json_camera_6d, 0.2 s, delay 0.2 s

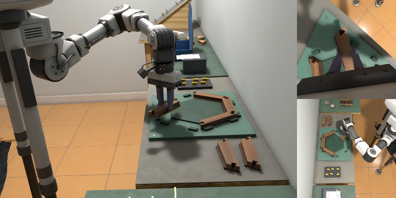R 58 20 1104, 6 93 37, -74 -21 64, 29. Camera 1327, -7 -92 -38
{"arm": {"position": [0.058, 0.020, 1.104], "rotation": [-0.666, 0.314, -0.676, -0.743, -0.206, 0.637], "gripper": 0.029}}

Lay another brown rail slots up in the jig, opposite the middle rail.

{"arm": {"position": [0.055, 0.004, 1.151], "rotation": [-0.196, 0.379, -0.904, -0.978, -0.015, 0.206], "gripper": 0.018}}
